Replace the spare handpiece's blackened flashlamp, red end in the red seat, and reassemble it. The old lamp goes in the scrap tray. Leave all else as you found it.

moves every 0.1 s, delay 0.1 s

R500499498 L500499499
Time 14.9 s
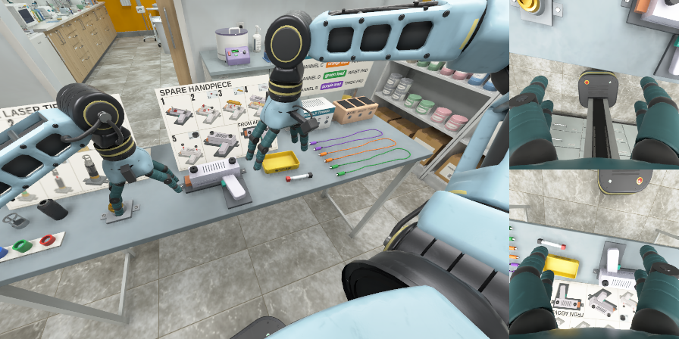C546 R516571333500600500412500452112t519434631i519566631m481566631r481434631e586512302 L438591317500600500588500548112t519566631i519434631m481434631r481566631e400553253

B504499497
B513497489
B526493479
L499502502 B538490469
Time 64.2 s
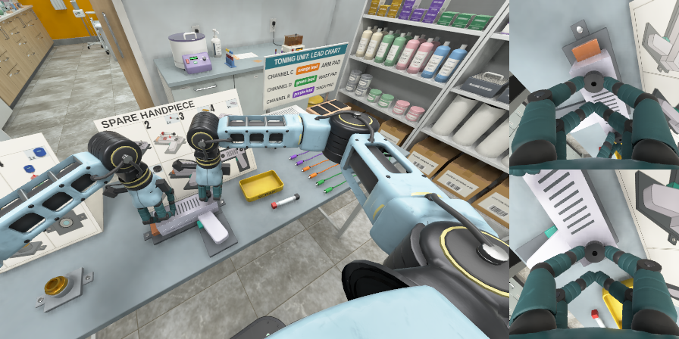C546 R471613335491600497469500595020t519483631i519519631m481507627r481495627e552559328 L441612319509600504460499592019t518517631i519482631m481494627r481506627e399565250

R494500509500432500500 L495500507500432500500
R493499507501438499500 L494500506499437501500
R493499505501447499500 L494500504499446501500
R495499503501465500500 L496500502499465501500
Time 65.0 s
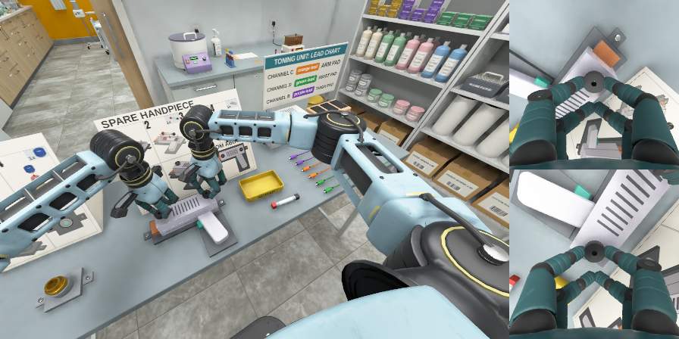C546 R469613338497600493410500544020t519483631i519519631m481507627r481495627e546558327 L438612321502600507406499535019t518517631i519482631m481494627r481506627e400566251

R500496499 L501496499
R500497499500500500500
hold
hold
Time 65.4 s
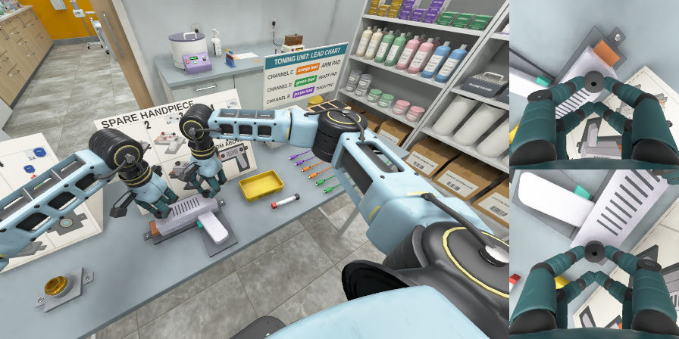C546 R469612338497600493410500544020t519483631i519519631m481507627r481495627e546557327 L438612321502600507406499535019t518517631i519482631m481494627r481506627e400566251

R501491499 L500491499
R503483497501502500500 L498484498500499500500
R512482492503513498500 L489483493497494501500
R524489485505526497500 L478490486495487502500
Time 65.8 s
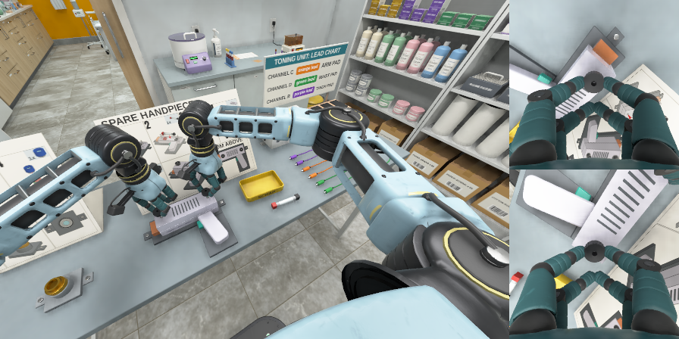C546 R470609337497600494412500547020t519483631i519519631m481507627r481495627e547555328 L438608321502600507406499534019t518517631i519482631m481494627r481506627e400564251

R537500478505543496500 L463503477494476502500
R545509474504555496500 L451516470495468501500
R549517472502563497500 L445529465496462500500i499521491
R550523471500566498500t500513495i500478491 L445537465498460500500
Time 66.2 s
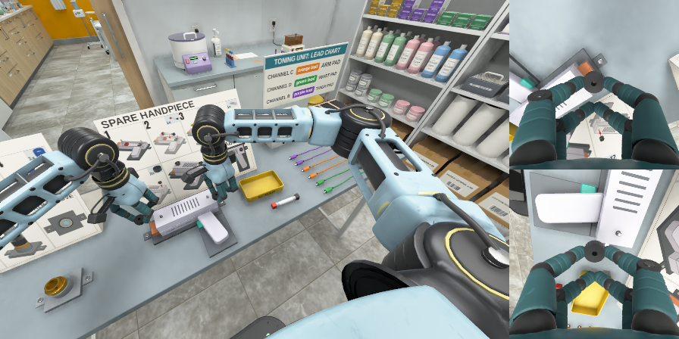C546 R483610330499600501451499587020t519483631i519519631m481507627r481495627e560556327 L423612313500600501400500502019t518517631i519482631m481494627r481506627e392566242

R549528472499566499500 L455542471499464500500i499521491
R547531473499566499500e543511488 L468542479499470501500i499521491
R541534477499562500500e536511487 L483535488499481500500i499521491
R533534482499554500500e528509489 L492525494i499521491
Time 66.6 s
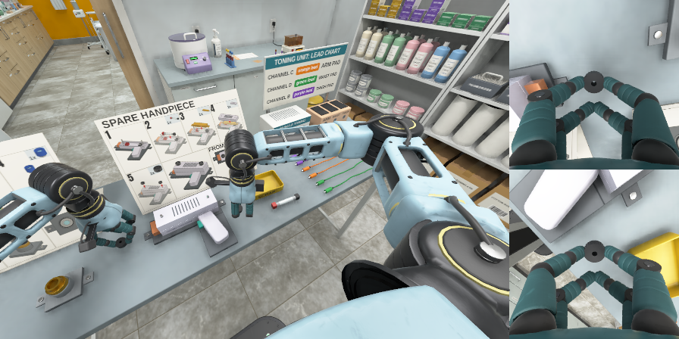C546 R498620321500600501524499597020t519483631i519519631m481507627r481495627e575560323 L410626305500600500406499465019t518517631i519482631m481494627r481506627e388571232

R521529488499538500500 L498514498i499522491
R512522493499523499500 Li499522491
R505512496 Li499522491
Li499521491
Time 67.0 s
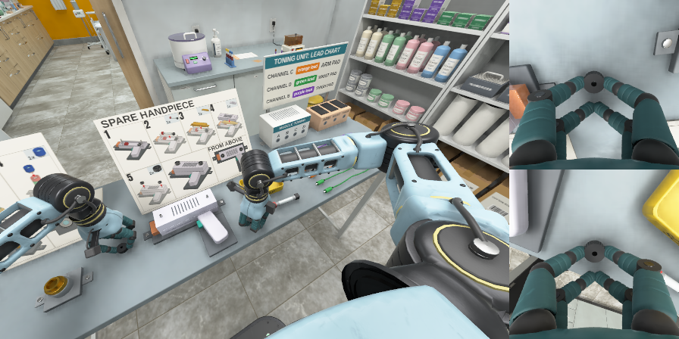C546 R504628318500600500556500583020t519483631i519519631m481507627r481495627e579562321 L409629305500600499407500463019t518517631i519482631m481494627r481506627e388572231

R501501499500501500500 Li499521491
R500500499 Li498521491
Li498521491
Li498521491
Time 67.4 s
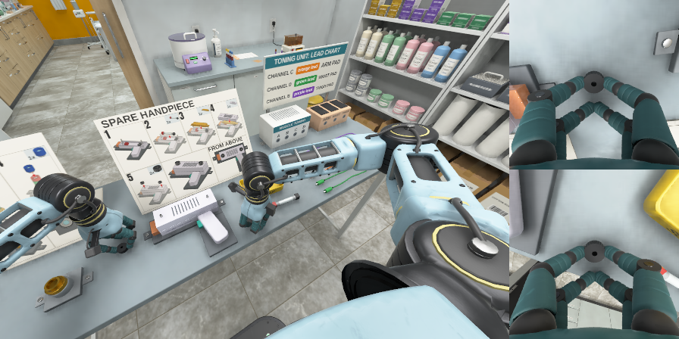C546 R504629318500600500557500582020t519483631i519519631m481507627r481495627e579562321 L409629305500600499407500463019t518517631i519482631m481494627r481506627e388572231

Li498522491
Lt500490497i499517494m500506498r500494498
L500499499t500497499i500506498m500502499r500498499
L500498499501500500500t500501500i500499500m500499500r500501500
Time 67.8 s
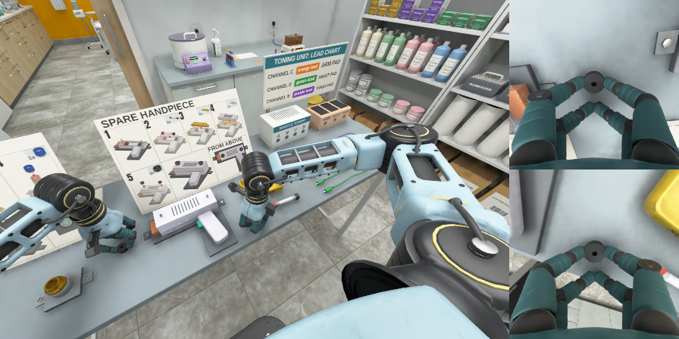C546 R504629318500600500557500582020t519483631i519519631m481507627r481495627e579562321 L409629305500600499407500463020t518518631i519482631m481494627r481507627e388572231

L500497499t500503500i500497500m500497500r500503500
L500495499t500505500i500495500m500495500r500505500
L500486499t500517500i500483500m500479503r500521503
L501475499t500525500i500475500m500467504r500532504
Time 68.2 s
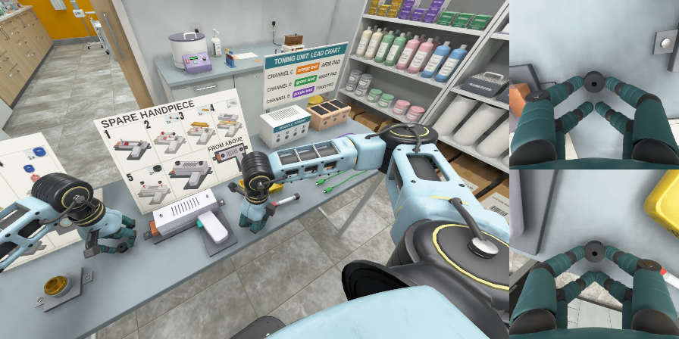C546 R504629318500600500557500582020t519483631i519519631m481507627r481495627e579562321 L409627305500600500407500463032t518524631i519476631m481488628r481513628e388572231

L502463500500502500500t500520500i500479500m500469503r500530503
L506457502500507500500r500521501
L520458509500522500500m500489500
L536464517500539500500
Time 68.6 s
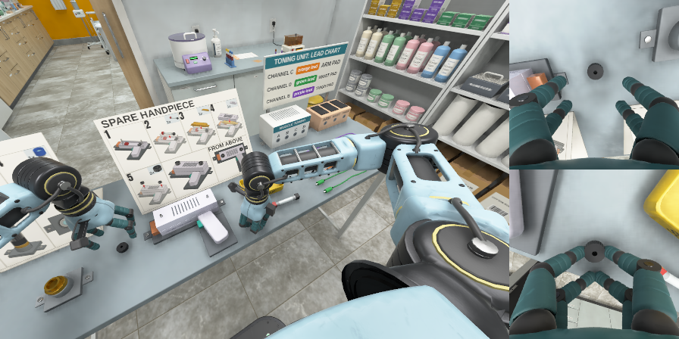C546 R504629318500600500557500582020t519483631i519519631m481507627r481495627e579562321 L411614306500600501404500471071t518544631i519456632m481459631r481541631e387567233

L551475525499552500500
L560484530499559500500
L564492532500562500500r500501500
L565498532501562500500
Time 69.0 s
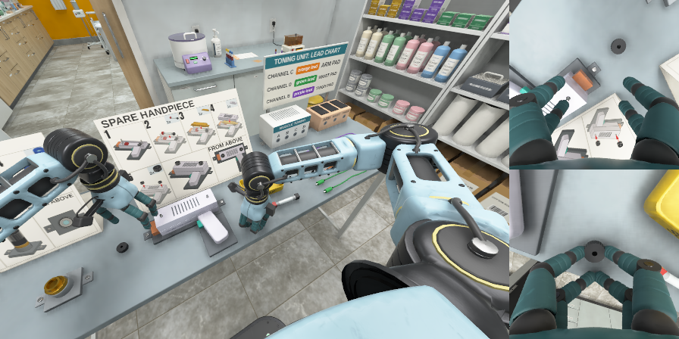C546 R504629318500600500557500582020t519483631i519519631m481507627r481495627e579562321 L432607316500600499410500543072t518544631i519456631m481456631r481543631e396564247

L561504529501559499500
L555510526501553499500
L540516518501538499500
L525521511501523500500
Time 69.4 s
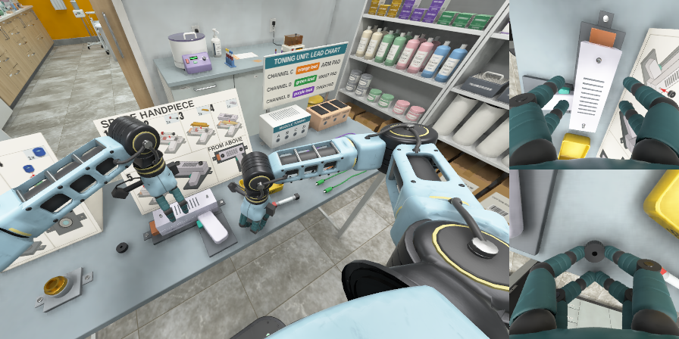C546 R503629318500600500557500582020t519483631i519519631m481507627r481495627e579562321 L448610324500600499444501583072t518544631i519456631m481456631r481543631e409563259

L511524504
L503525501
L501518499
hold
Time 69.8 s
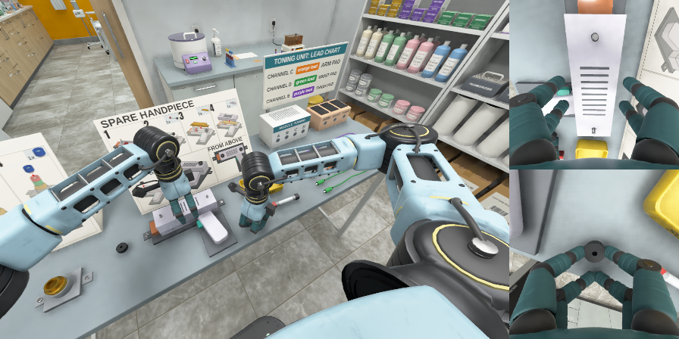C546 R504629318500600500557500582020t519483631i519519631m481507627r481495627e579562321 L452618326500600499452500588072t518544631i519456631m481456631r481544631e412566260

L500503498501500500500
L499500498
hold
hold
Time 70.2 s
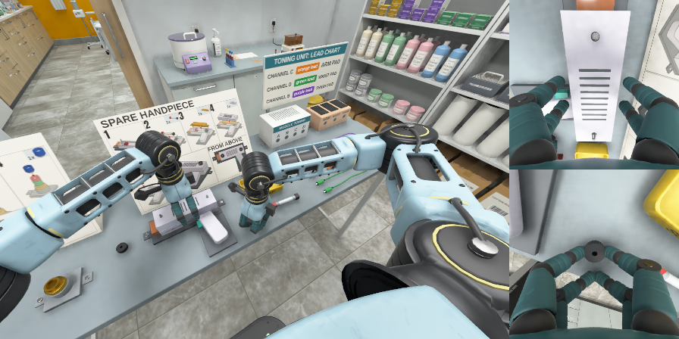C546 R504629318500600500557500582020t519483631i519519631m481507627r481495627e579562321 L451619325500600500452500588072t518544631i519456631m481456631r481544631e411566260

hold
hold
L499500499
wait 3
Rt500509497i500483493m500494497r500506497 Lt500494500i500505500m500505500r500494500
Rt500503499i500494498m500498499r500502499 Lt500488500i500511500m500511500r500488500
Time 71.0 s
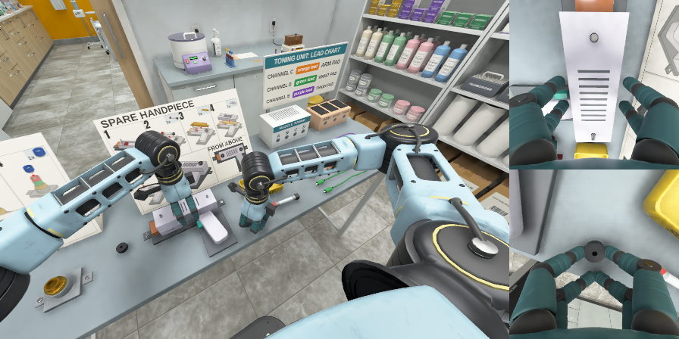C546 R504629318500600500557500582020t519483631i519519631m481507627r481495627e579562321 L451619326500600500452500588072t518544631i519456631m481456631r481543631e411566260

R500499499501500500500t500499500i500501500m500501500r500499500 Lm500511500r500488500
R500498499t500497500i500503500m500503500r500497500 Lt500495500i500511500m500510500r500495500
R500497499t500495500i500505500m500505500r500495500 Lt501500500i500500499m500500499
R500494499t500493500i500507500m500511502r500487502 L499497498t500495499i500507499m500508499r500492499
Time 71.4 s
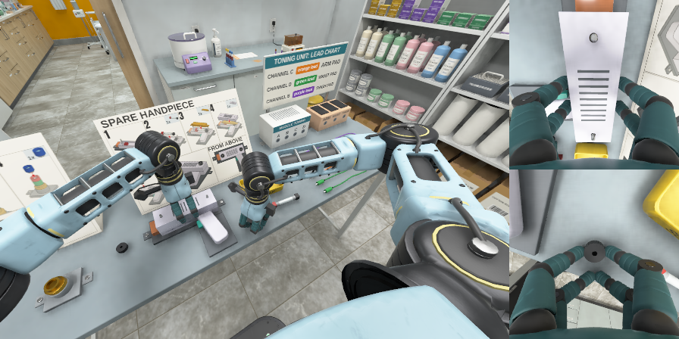C546 R504628318500600500557500582025t518480631i519521631m481509628r481493628e579562321 L451619326500600500452500588055t518535631i519464632m481464632r481535631e411566260

R500486498t500496500i500505500m500512503r500486503 L499489498t500489498i500514497m500515497r500483497
R498477499500502500500i500501500m500511503r500487503 L499477498t500485497i500521496m500522496r500477495
R491469499500512500500m500507502 L499465498i500521496
R482465501500524500500m500504501 L497458496r500480496
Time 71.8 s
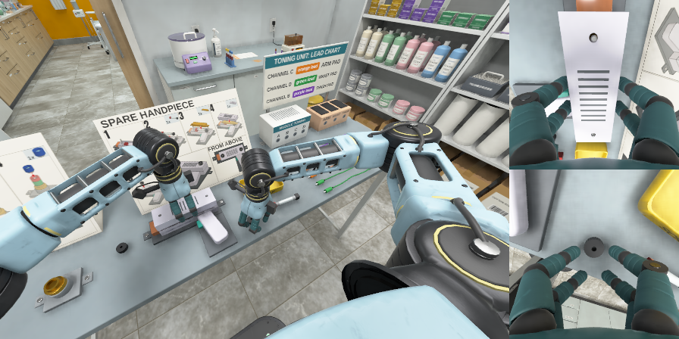C546 R503623318500600500558500581035t518475631i519526631m481520630r481480630e579560321 L451614325500600500452500588053t518533631i519464631m481465631r481533631e411564260

R469468503500539500500m500503501 L485460489
R458473504500550500500i500499500 L470467479
R450479505500557500500r500499500 L453478468
R446484504500559500500 L441486460
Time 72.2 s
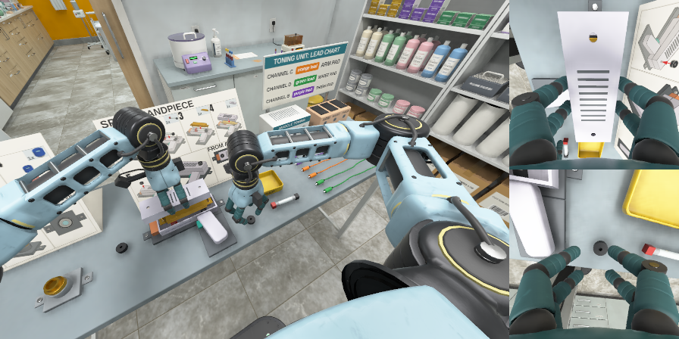C546 R493613320500600500588500548033t518475631i519525631m481524631r481477631e566558326 L445602321500600501452499588052t519533631i519465631m481465631r481533631e403559255

R446488504500559500500e446496507 L436493455
R446491505500559500500 L434497454
R446493506501560500500 L434501453
R446496506501560500500 L435504454
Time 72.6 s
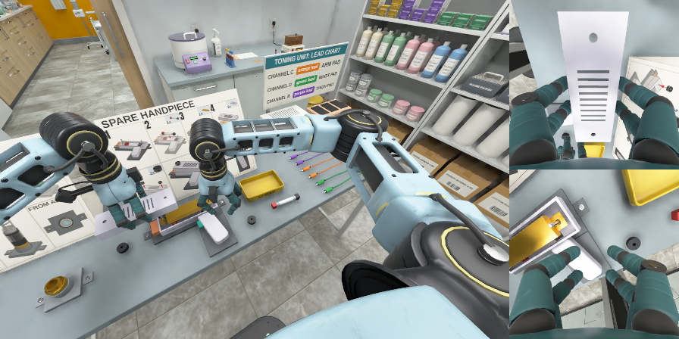C546 R475610322501600499598499481033t518475631i519524631m481524631r481476631e549557328 L425600308500600501452499588052t519533631i519465631m481465631r481533631e389560238

R446499506501559501500 L437505456
R449503505501556501500 L442505460
R459507504501544501500 L454505467
R472509503501530501500 L468503475
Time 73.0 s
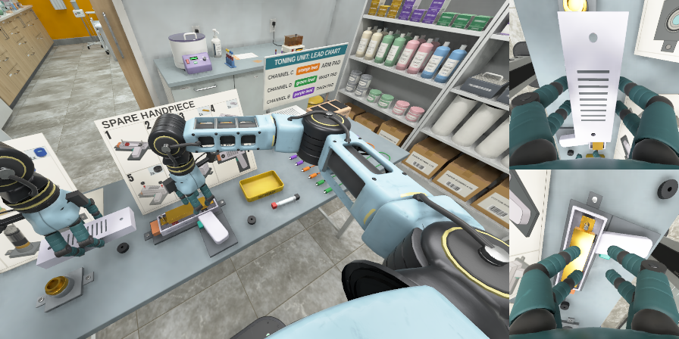C546 R457610324501600499564498423033t518475631i519524631m481524631r481476631e532558325 L404602294500600501452499588052t519533631i519465631m481465631r481533631e382560220

R486508503501515501500 L482501486
L493500494
hold
R501500500501500501500
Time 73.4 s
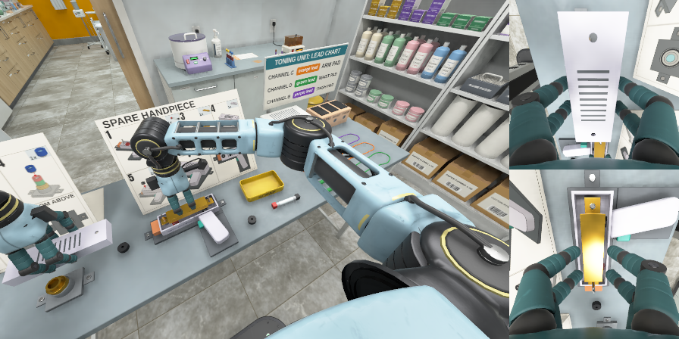C546 R452612325501600499548499412033t518475631i519524631m481524631r481476631e528559324 L397603290500600501452500588052t519533631i519465631m481465631r481533631e381560216

hold
hold
hold
hold
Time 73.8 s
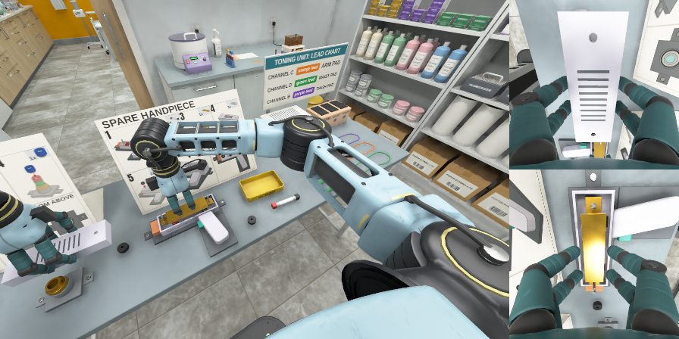C546 R452612325500600500548500413033t518475631i519524631m481524631r481476631e528559324 L397603290500600500452500588052t519533631i519465631m481465631r481533631e381560216

L503499500
hold
L503499500
hold
hold
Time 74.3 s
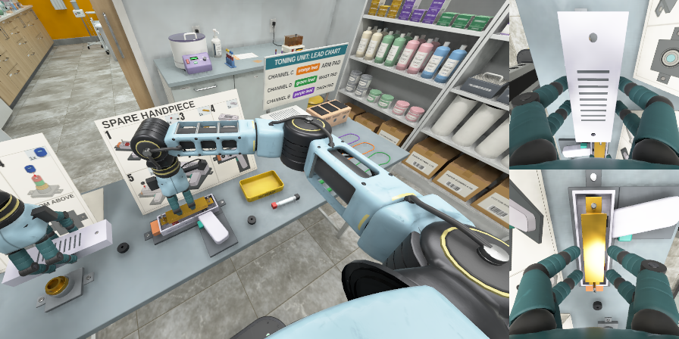C546 R452612325500600500548500413033t518475631i519524631m481524631r481476631e528559324 L397603290500600500452500588052t519533631i519465631m481465631r481533631e381560216

hold
R502502499t500495500i500506500m500506500r500494500
R502505499
R502508500t500495500
R502509500r500497500
R502512500
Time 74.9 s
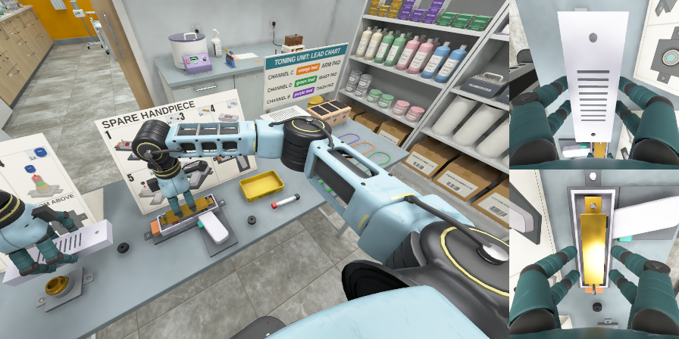C546 R452614325500600500548500413043t518471631i519529631m481529631r481471631e528560324 L397603290500600500452500588052t519533631i519465631m481465631r481533631e381560216

R502515499
R502515499
R502513499
R502508500
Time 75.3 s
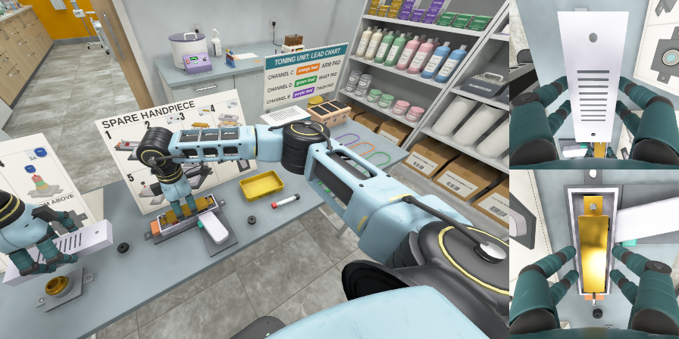C546 R452619325500600500548500413044t518470631i519530631m481530631r481470631e529562324 L397603290500600500452500588052t519533631i519465631m481465631r481533631e381560216

hold
hold
hold
Rt500506500i500494500m500493500r500506500
Rt500502500i500497500m500497500r500502500
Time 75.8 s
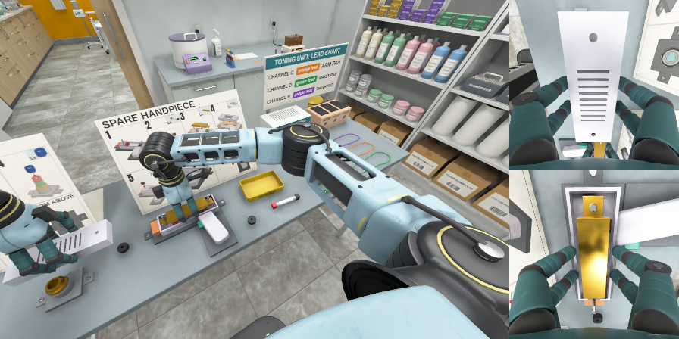C546 R452620325500600500548500413044t518470631i519530631m481530631r481470631e529562324 L397603290500600500452500588052t519533631i519465631m481465631r481533631e381560216

Rt500506499i500490498m500491498r500509499
Rt500506500i500494500m500494500r500505500 Li501521496m501521495r501480495
Rt500505500
Rt500501500i500499500m500499500r500501500
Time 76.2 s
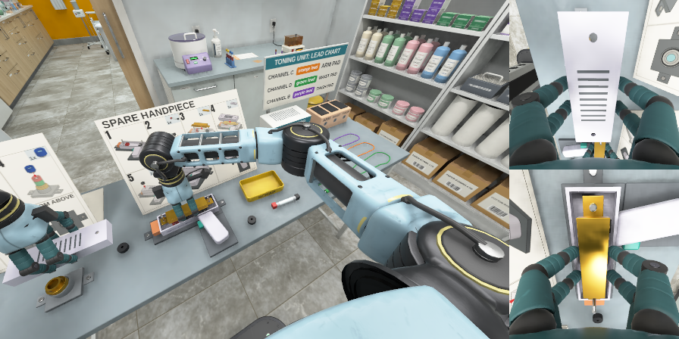C546 R452620325500600500548500413031t518476632i519524631m481523632r481476631e529562324 L397603290500600500452500588052t519533631i519465631m481465631r481533631e381560216

Rt500505498i500491497m500491497r500509497
Rt500510496i500484494m500484494r500516495
R501498499t500513496i500480493m500480493r500520493
R501488499t500512496
R501477499
R501467499
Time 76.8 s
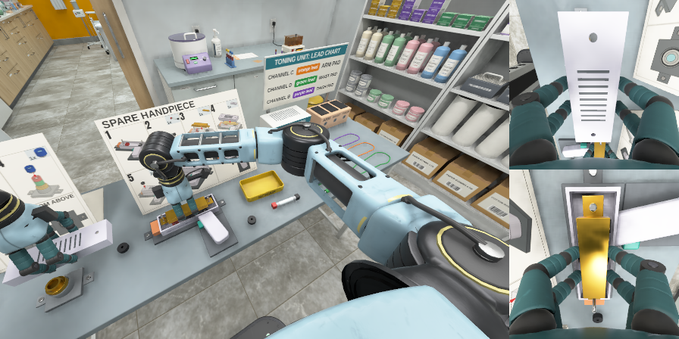C546 R452619325500600500548500413029t518477630i519522631m481522631r481477631e529561324 L397603290500600500452500588052t519533631i519465631m481465631r481533631e381560216

R501464497
R499472485
R497484470
R493501451
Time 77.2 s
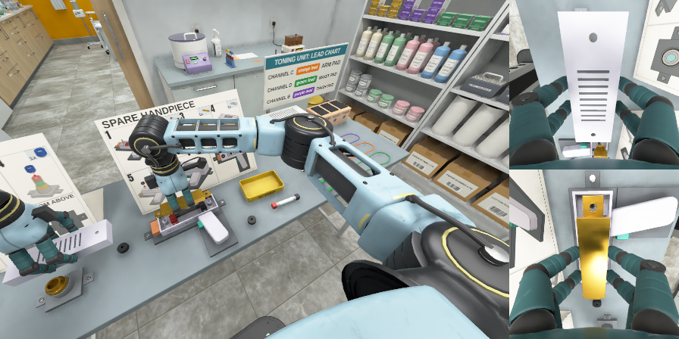C546 R451608323500600500548500412029t519477630i519522631m481522631r481477631e528557324 L397603290500600500452500588052t519533631i519465631m481465631r481533631e380560216

R491513437
R490526431 Li501521496m501521496r501480495
R491535432
R493541446 Li501521496m501521496r501480495
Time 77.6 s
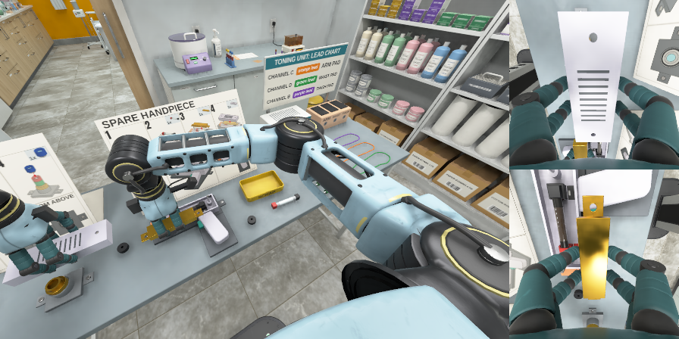C546 R448613303500600500548500412029t518477630i519522631m481522631r481477631e521561321 L397603290500600500452500588052t519533631i519465631m481465631r481533631e381560216

R495543462 Li501521496m501521496r501480496
R498536480 Li501521496m501521496r501480496
R500526492 Li501521496m501521495r501480495
R502514498 Li501521496m501521495r501480495
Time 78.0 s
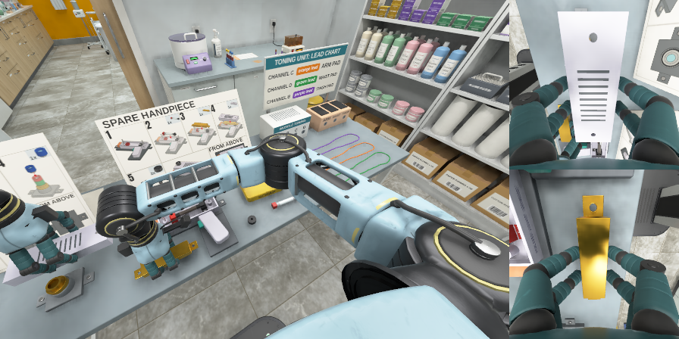C546 R446628291501600500548500413029t518477630i519522631m481522631r481477631e517567317 L397603290500600500452500588052t519533631i519465631m481465631r481533631e381560216

Li501521496m501521496r501480495
Li501521496m501521496r501480495
R501500500 Li501521496m501521496r501480496
Li501521496m501521496r501480496
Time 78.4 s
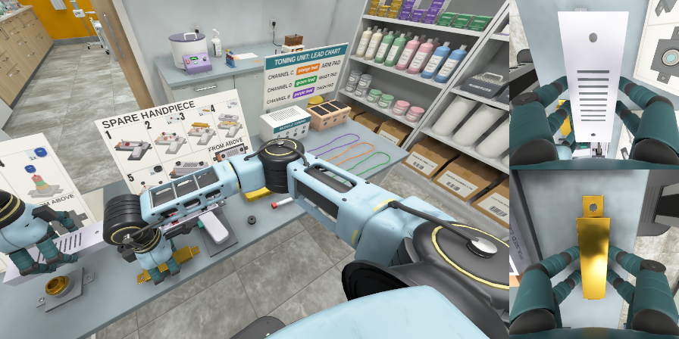C546 R446629291500600500548500413029t518477630i519522631m481522631r481477630e517568317 L397603290500600500452500588052t519533631i519465631m481465631r481533631e381560216

Li501521496m501521496r501480496
Rt500506498i500490497m500490497r500510497 Li501521496m501521496r501480495
R501499499t500499500i500500501m500499500r500499500 Li501521496m501521496r501480495
R501497499t500498500i500502500m500502500r500498500 Li501521496m501521496r501480495
R501496500t500496500i500504500m500504500r500496500 Li501521496m501521496r501480496
R501491500 Li502521496m502521496r501480496
R502482500 Li502521496m502521495r502480495
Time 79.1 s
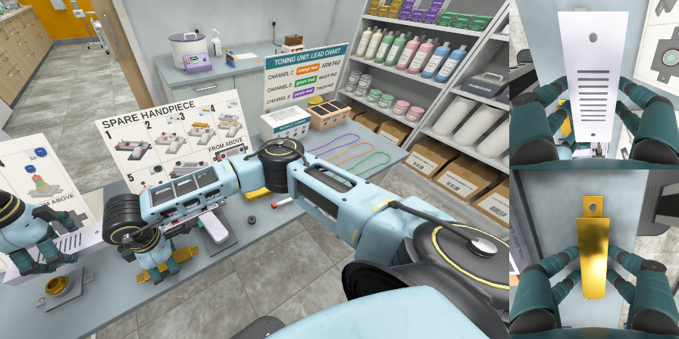C546 R446629291500600500548500413035t518474630i519525631m481525631r481474631e517568317 L397603290500600500452500588052t519533631i519465631m481465631r481533631e381560216

R503472503i500502500m500503500 Li502521496m502521496r502480495
R504462510i500502500r500499500 Li502521496m502521496r502480495
R505459525i500502500 Li502521496m502521496r502480495
R508463542t500499500 Li502521496m502521495r502480495
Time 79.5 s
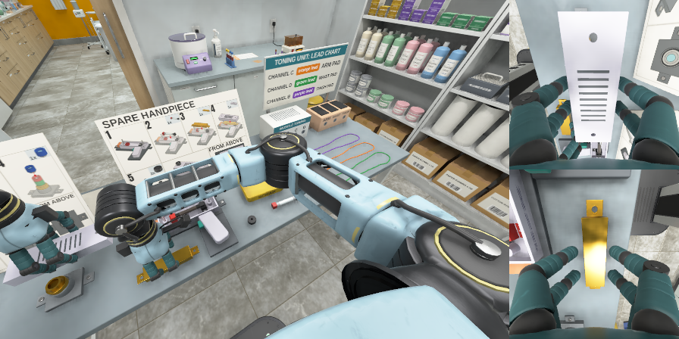C546 R446619293500600500548500412038t518473630i519527631m481528631r481473631e519563319 L397603290500600500452500588052t519533631i519465631m481465631r481533631e381560216

R511472557 Li502521496m502521496r502480496
R513480565 Li502521496m502521496r502480496
R512490564 Li502521496m502521496r502480496
R511499557 Li502521496m502521496r502480495
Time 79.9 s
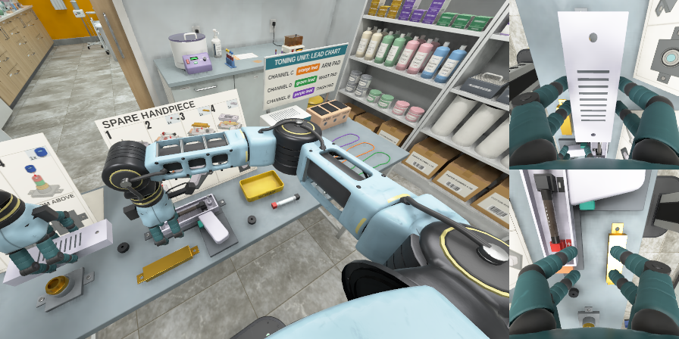C546 R450610314500600499548499413040t518472630i519528631m481528631r481472631e526558323 L397603290500600500452500588052t519533631i519465631m481465631r481533631e381560216

R509507542 Li502521496m502521496r502480495
R506513526 Li502521496m502521496r502480495
R504513511 Li502521496m502521495r502480495
R502509504 Li502521496m502521495r502480495
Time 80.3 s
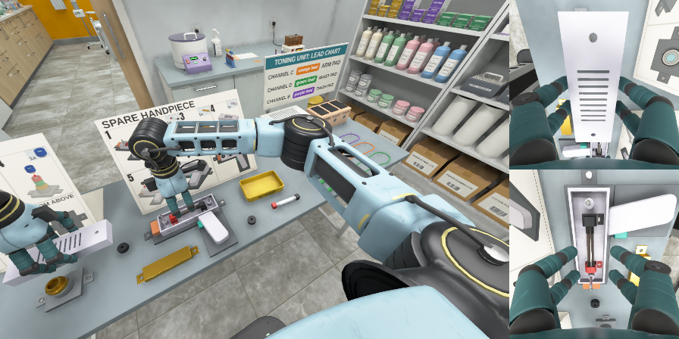C546 R452612325500600499549499413040t518472630i519528631m481528631r481472631e529559324 L397603290500600500452500588052t519533631i519465631m481465631r481533631e381560216

Li502521496m502521496r502480496
Li502521496m502521496r502480496
Li502521496m502521496r502480495
Li502521496m502521496r502480495
R501500499t500505500i500494500m500494500r500505500 Li502521496m502521496r502480495
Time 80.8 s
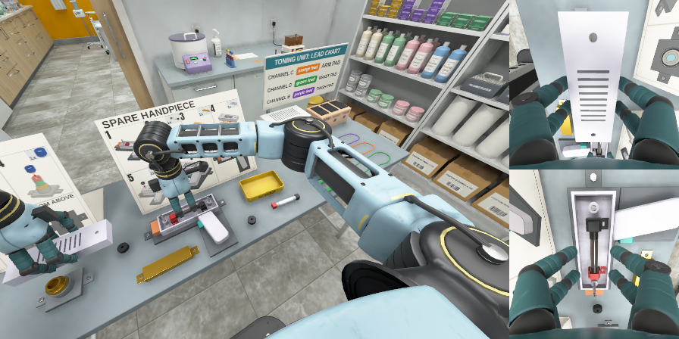C546 R452614326500600500548500413040t518472630i519528631m481528631r481472631e529560324 L397603290500600500452500588052t519533631i519465631m481465631r481533631e381560216

R501505499t500503500i500495499m500495499 Li502521496m502521496r502480495
R501510499t500514497i500478494m500478494r500522494 Li502521496m502521496r502480496
R502516499500499500500t500504500i500496500m500496500r500504500 Li502521496m502521496r502480496
R502518499t500503501i500498501m500498501r500503501 Li502521496m502521496r502480495
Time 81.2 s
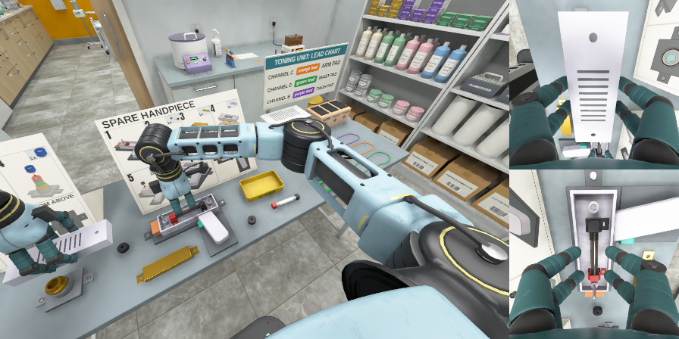C546 R452617325500600500549500413017t519481629i519515628m481515628r481485628e529561324 L397603290500600500452500588052t519533631i519465631m481465631r481533631e381560216

R502517499t500501502i500503503m500503503 Li502521496m502521496r502480495
R501513499t500511497i500483494m500483494r500517494 Li502521496m502521496r502480495
R501508499t500502501i500500501m500500501r500500501 Li502521496m502521496r502480495
Rt500511496i500484493m500484493r500517493 Li502521496m502521495r502480495
